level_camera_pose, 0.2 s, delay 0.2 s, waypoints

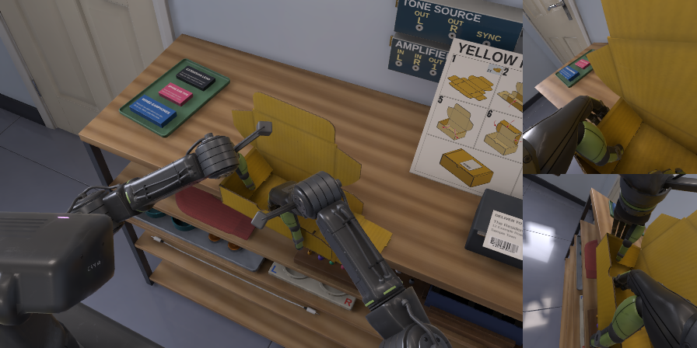R 2 904 625, 3 100 -4, -43 5 90, 96, tips 16 -8 123, 21 105 125, 4 107 125, -13 107 122, -28 104 102. L -86 885 746, 33 94 7, 43 -9 -90, 52, tips 15 -15 124, 21 -80 125, 4 -82 125, -12 -79 122, -28 -81 109. Base. Camera 1704, -4 76 65, 100 6 0
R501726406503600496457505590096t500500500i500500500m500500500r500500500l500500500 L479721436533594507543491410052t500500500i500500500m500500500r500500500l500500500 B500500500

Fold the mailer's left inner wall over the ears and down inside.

R501728406504600493457508590096t499500501i500501500m500495502 L477724437529595511541498409038t500491499i500506500m500505500r500504500l500505500
